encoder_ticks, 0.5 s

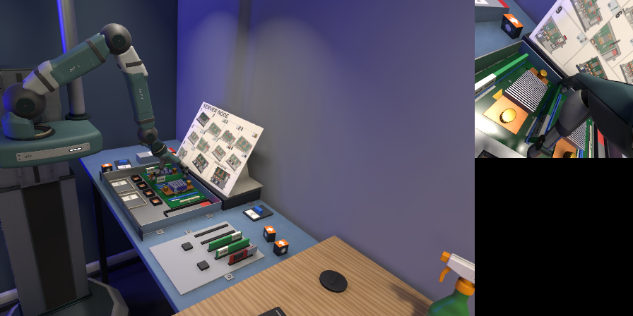R joints -83 49 121 -23 -4, 109 473 884, 3 -8 -100, 7 99 -8, 96, tips 15 -27 116, 21 121 116, 4 112 119. Torso joints 765. Base. Camera 1226 -118 1548, -69 60 -40, 62 78 9
1109,2605,3425,1791,2000,96,15,-27,116,21,121,116,4,112,119,765,0,0,2048

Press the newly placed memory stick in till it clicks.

1110,2582,3435,1806,1999,96,15,-28,114,21,122,114,4,116,117,766,0,0,2048
